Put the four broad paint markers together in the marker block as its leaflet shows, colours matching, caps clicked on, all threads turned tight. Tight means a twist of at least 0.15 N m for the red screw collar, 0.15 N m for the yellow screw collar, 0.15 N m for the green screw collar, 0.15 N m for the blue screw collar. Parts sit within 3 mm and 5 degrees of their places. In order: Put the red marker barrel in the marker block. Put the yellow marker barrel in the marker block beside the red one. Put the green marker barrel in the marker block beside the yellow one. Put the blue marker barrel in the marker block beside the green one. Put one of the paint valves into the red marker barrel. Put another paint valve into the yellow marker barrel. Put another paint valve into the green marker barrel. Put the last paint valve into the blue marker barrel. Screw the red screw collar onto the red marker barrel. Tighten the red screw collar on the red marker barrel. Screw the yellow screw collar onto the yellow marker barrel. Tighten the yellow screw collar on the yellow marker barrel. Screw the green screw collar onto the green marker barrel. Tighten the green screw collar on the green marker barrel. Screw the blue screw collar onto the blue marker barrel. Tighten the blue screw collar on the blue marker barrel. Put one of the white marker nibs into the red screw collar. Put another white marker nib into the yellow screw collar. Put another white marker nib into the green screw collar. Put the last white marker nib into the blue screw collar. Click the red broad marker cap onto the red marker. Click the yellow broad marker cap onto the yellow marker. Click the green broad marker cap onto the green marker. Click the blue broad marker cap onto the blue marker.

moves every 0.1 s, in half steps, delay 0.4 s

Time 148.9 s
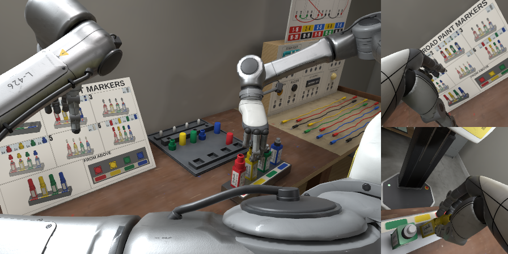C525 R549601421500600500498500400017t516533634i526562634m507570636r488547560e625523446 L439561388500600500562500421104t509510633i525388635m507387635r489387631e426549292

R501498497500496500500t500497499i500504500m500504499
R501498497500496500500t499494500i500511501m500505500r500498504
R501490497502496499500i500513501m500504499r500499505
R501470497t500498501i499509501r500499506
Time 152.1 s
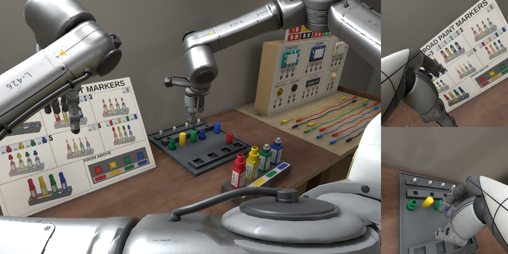C525 R501596459501600500489501599028t515529634i525574635m507573635r489543571e581508437 L438561388500600500562500421104t509510633i525388635m507387635r489387631e426549292

R492534507
R501518502503498501500
hold
R504500499
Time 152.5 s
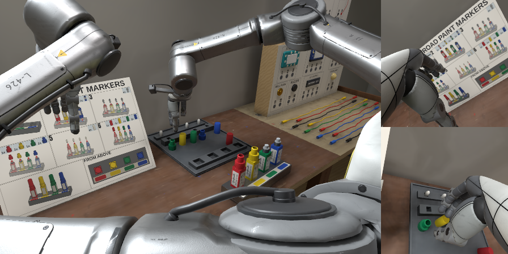C525 R488605469501600499488501599028t515529634i525574635m507573635r489543571e571519436 L438561388500600500562500421104t509510633i525388635m507387635r489387631e426549292

hold
R504504499t500502500i500499500m500498500
R503520501501500502500i500501500m500499500
R503534501t501507499i500498500m500497499r500500499
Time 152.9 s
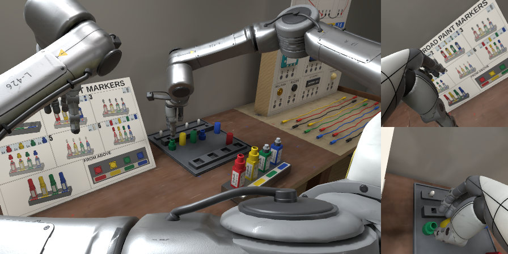C525 R488609470500600500487500599028t515529634i525574635m507573635r489543571e570520436 L438561388500600500562500421104t509510633i525388635m507387635r489387631e426549292

R502542499t500501500i500499500m500498500r499500500
R502538499t500503500i500496500m500496500r500500501
R504528499t500503501m500496501r500500501
R504514499i500497500m500496500
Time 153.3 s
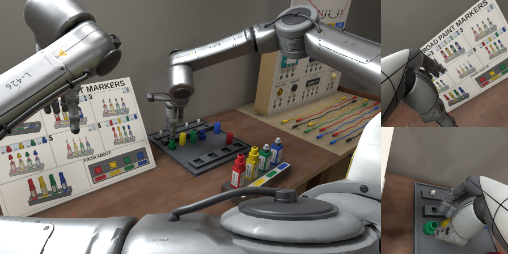C525 R488612470500600500487500599026t515530634i525574635m507572635r489543571e570523436 L438561388500600500562500421104t509510633i525388635m507387635r489387631e426549292

R504506499t501504500i500496500m500495500
Rt501505500m500495500
R502500499t500501499i500496500m500495500
Ri500496500m500501499
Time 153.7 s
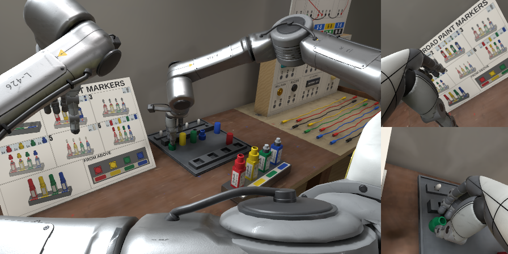C525 R488619470500600500487500599017t516535635i525570635m507567635r489543572e569526436 L438561388500600500562500421104t509510633i525388635m507387635r489387631e426549292

Rt500501499m500501499
Rt500501500i500496501
Rt500504499i500500499m500497499r500500499
Rt501510497i500497498m500494498r500500497
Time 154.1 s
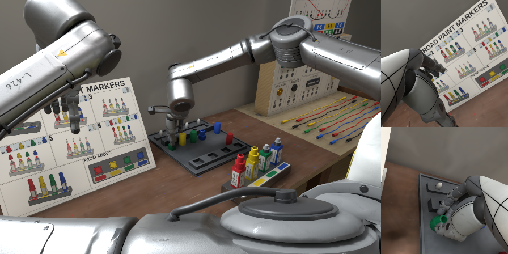C525 R488620470500600500487500599013t516536635i525566635m507564636r489543572e568527436 L438561388500600500562500421104t509510633i525388635m507387635r489387631e426549292

Rt501513496i499496498m500493498
Rt501511497r500500497
R504498499t501510497r500500497
Rt500510497i499495498r500500497
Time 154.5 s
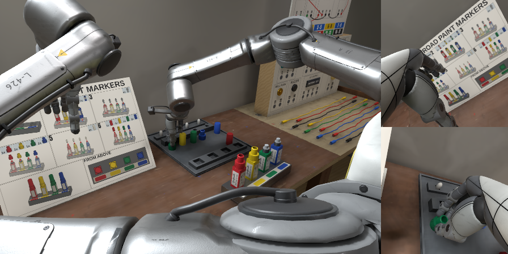C525 R488620470500600500487500599012t516536634i525564635m507565635r489543571e568527436 L438561388500600500562500421104t509510633i525388635m507387635r489387631e426549292

Rt500510497r500500497
R504498499t500510497r500500497
Rt500510497r500501497
R504496499t500510497r500501497
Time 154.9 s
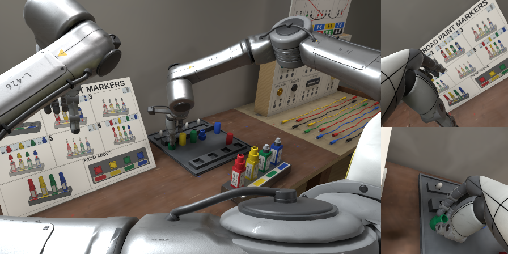C525 R488620470500600500487500599010t516538634i525564635m507564635r489544567e569527436 L438561388500600500562500421104t509510633i525388635m507387635r489387631e426549292

R506482498t500510497r500501497
R509462495500498500500t500510497i499496499r500501498
R529442485500490500500t500510497
R550432473501482502500t500510497r500502499
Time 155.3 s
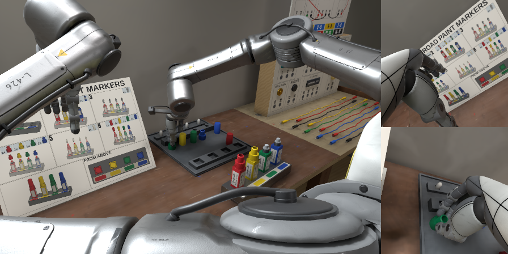C525 R488620470500600500487500599010t516537634i525563635m507564635r489544563e569526437 L438561388500600500562500421104t509510633i525388635m507387635r489387631e426549292

R571434465501478502500t500511496i499495498
R583440457500476500500t501512496i499494498m499493497
R590448453499474498500t501514495m499492496
R591454450499474498500t501515495i499493497
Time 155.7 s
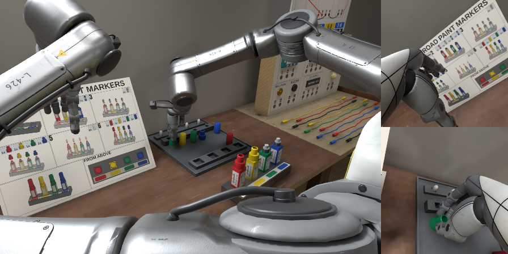C525 R492611468499600501483499598010t516537634i525564635m507564635r489545561e577517438 L438561388501600500562500421104t509510633i525388635m507387635r489387631e426549292

R594458451499474498500t501515495e599456500
R596462451499474498500t501515496i499493498
R595464449497474499500t500515495
R595466449498476501500t500515495
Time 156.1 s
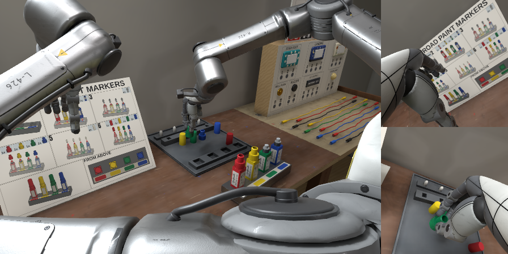C525 R510598458498600502464497593009t517538634i525564635m506563635r489547560e597505441 L438561388500600500562500421104t509510633i525388635m507387635r489387631e426549292

R596470446500476500500t500514495m500492497
R598474446499474498500t500514495
R597478448499474498500t500514495e616494467
R595480449498474501500t500514495
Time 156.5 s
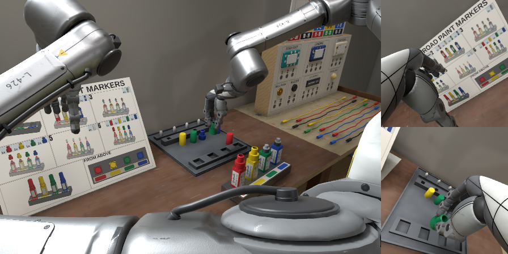C525 R529591448497600502447496585009t517538634i526563635m506563635r489547560e620499439 L438561388500600500562500421104t509510633i525388635m507387635r489387631e426549292

R585488452498476501500t500514495
R575498457499480498500t500514495
R550512472499488498500t500514495
R526522483t500514495
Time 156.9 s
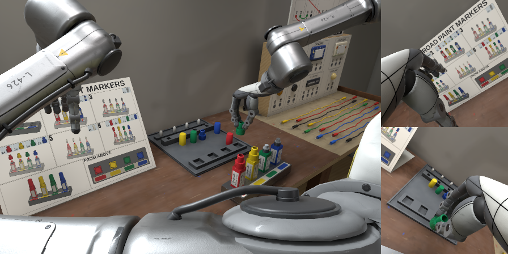C525 R547587439497600503434495575009t517538634i526563635m506563635r489547560e645498432 L439561388500600500562500421104t509510633i525388635m507387635r489387631e426549292

R508520493t500513496m500493497
Rt499509497i499495498m500494497
Rt499509497
Rt499509497m500494498
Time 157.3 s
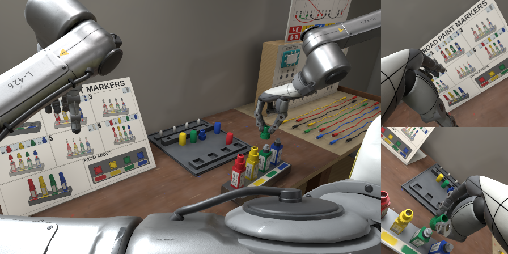C525 R560587432496600503426495567009t517538634i526563635m506563635r489547560e659502427 L439561388500600500562500421104t509510633i525388635m507387635r489387631e426549292

Rt499510497m500495498
Rt499511497i499496499
Rt499511497
R499500498t499511497
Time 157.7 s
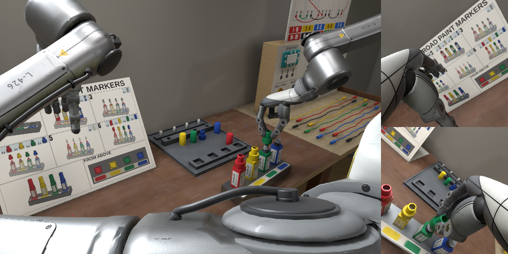C525 R560589432497600502426496567010t516537634i526563635m506563635r489547560e659502428 L439561388500600500562500421104t509510633i525388635m507387635r489387631e426549292

Rt499510497
R499498498t499510497i499495498
Rt499510497
Rt499510497
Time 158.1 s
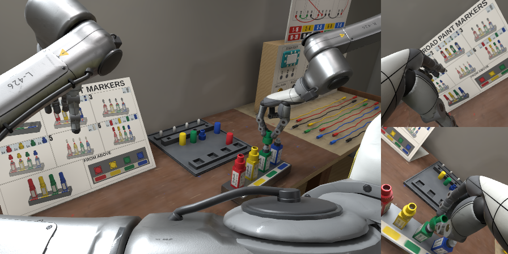C525 R560589432497600502426496567010t516537634i526563635m507563635r489547560e659502428 L439561388500600500562500421104t509510633i525388635m507387635r489387631e426549292

R501500497501498497500t499510497
R499504498504498492500t499510497
R499510498506500492500t499510497
R499512496t499510497
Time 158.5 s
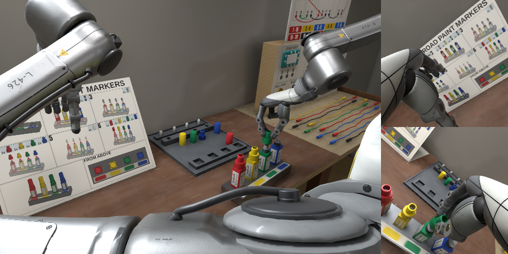C525 R560589432497600502426496567010t516537634i526563635m507563635r489547560e658502428 L439561388500600500562500421104t509510633i525388635m507387635r489387631e426549292

R501512496501500497500t499510497
R501508497t499510497
Rt499510497
R501500497t499510497
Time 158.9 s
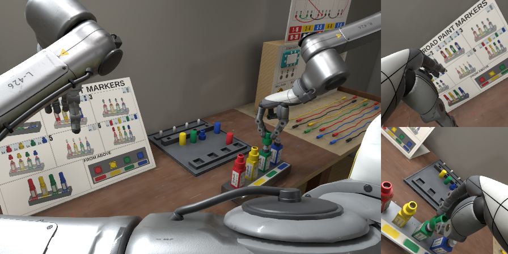C525 R560591432501600505426497567010t516537634i526563635m507563635r489547560e655501430 L439561388500600500562500421104t509510633i525388635m507387635r489387631e426549292

Rt499510497
Rt499510497
Rt499510497
R501500497t499510497
